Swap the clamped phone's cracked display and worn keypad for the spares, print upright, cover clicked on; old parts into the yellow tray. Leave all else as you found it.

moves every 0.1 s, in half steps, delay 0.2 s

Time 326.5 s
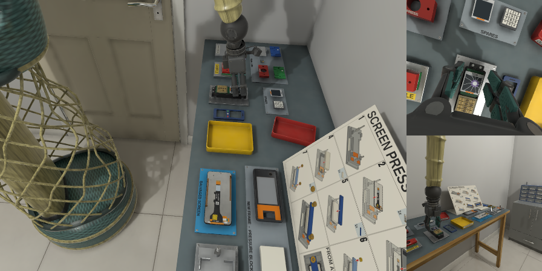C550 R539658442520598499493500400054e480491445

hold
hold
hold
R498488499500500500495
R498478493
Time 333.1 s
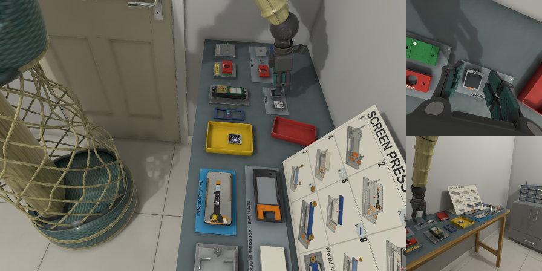C550 R580659445521598499496500400054e486513449

hold
hold
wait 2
R500508497
R499516494502500501500
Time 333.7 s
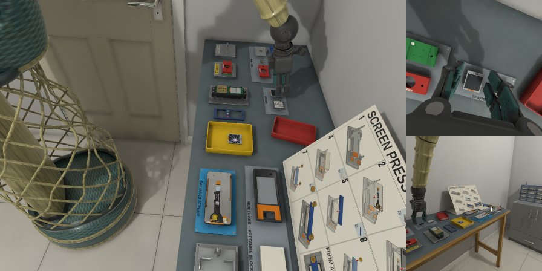C550 R580660445521598499496500400054e486515448

R499516494
R501510496
R498506499
hold
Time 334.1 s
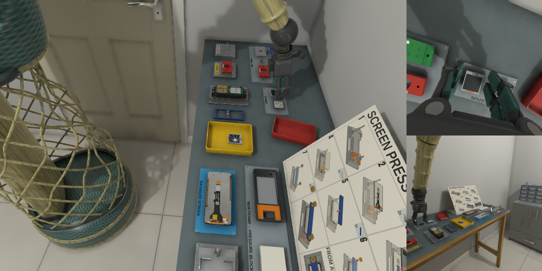C550 R580663444521598500496501400054e487516447

R498500499
R500500500500500500482
R500500500
hold
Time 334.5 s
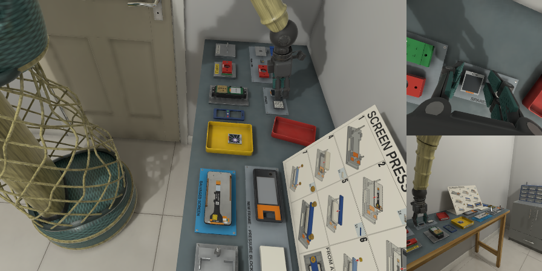C550 R580663444521598500496501400054e488517447

hold
hold
R500500500500500500495
hold
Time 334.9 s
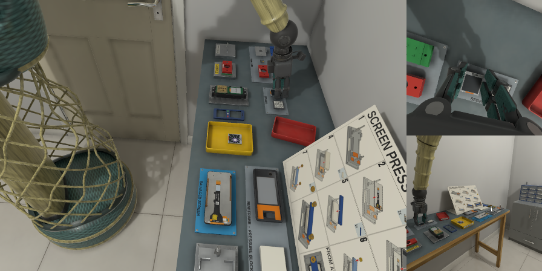C550 R580664444521598500496501400040e488517447

hold
R498494499
R498486499
R496476499
R489470501e488476511
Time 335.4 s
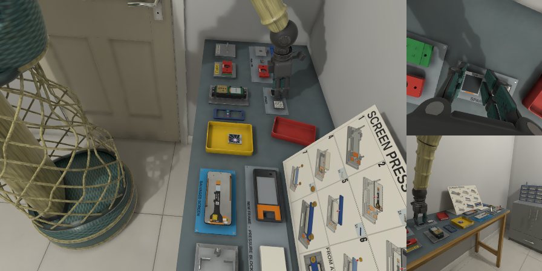C550 R580663444521598500496501400040e488517447

R464466499
R438464496
R417470494500502500500
R403484493
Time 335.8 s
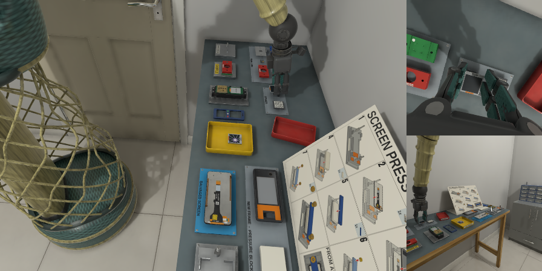C550 R576658443521598500496501400040e485510448

R397496494499502502500
R403502496500504503500
R419504496
R436506497
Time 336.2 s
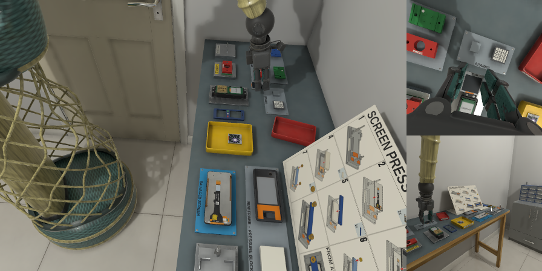C550 R556653442522598500495501400040e480495447

R451508497
R470508499
R483508499
R493510499
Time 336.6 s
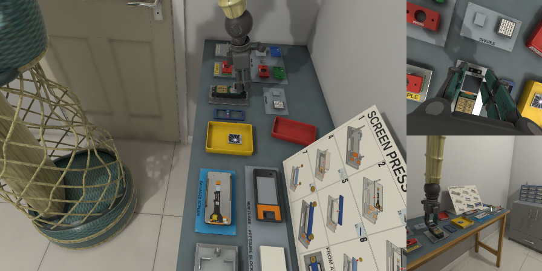C550 R542655442521598500494501400040e479489444

R497508500
R500504500
R500502500
hold
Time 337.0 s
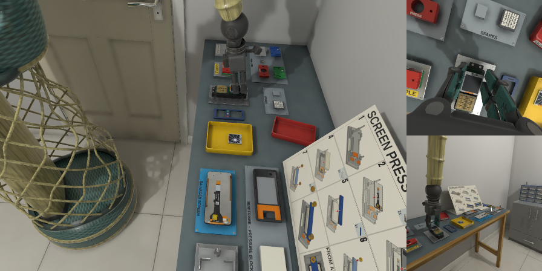C550 R539657441520598500494501400040e480490443

hold
hold
R500502500500502500500
R502504501
R500506503
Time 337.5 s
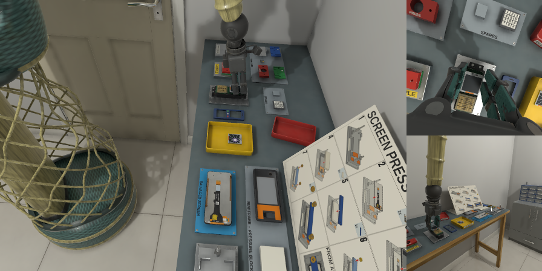C550 R539657441520598500494501400040e480490443

R499506502
hold
R498504499500500500512
hold
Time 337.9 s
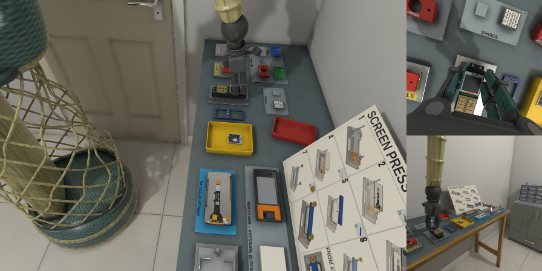C550 R539658442520598499493501400040e480491443

hold
hold
hold
hold
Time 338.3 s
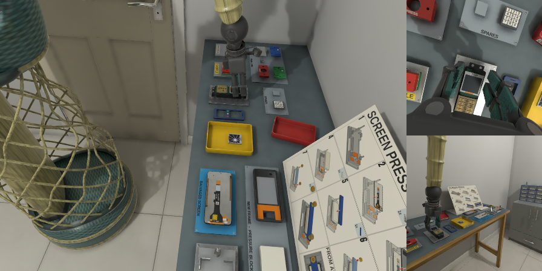C550 R539659441520598500493501400052e481491443

R499488502
R494478501
R469476503498500499500
R442480505
R442490505
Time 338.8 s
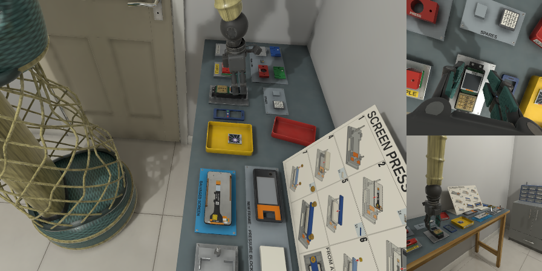C550 R538656441521598499493501400052e480489443

R459498503
R476504501
R486506501
R492506501
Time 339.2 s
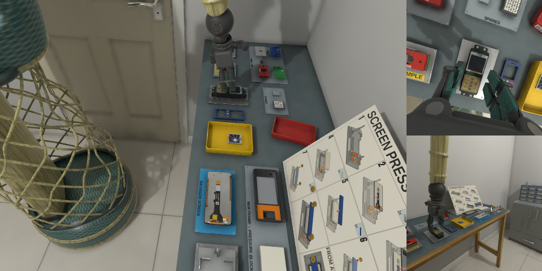C550 R528654442521598499493500400052e477484442

R497506500
hold
hold
hold
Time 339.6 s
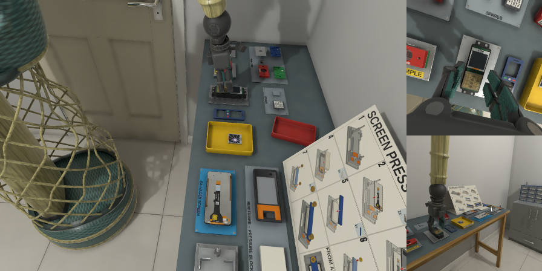C550 R526655443521598499493500400052e478484442

hold
R499504502498500499500
R500512500
R500514500
R500510500
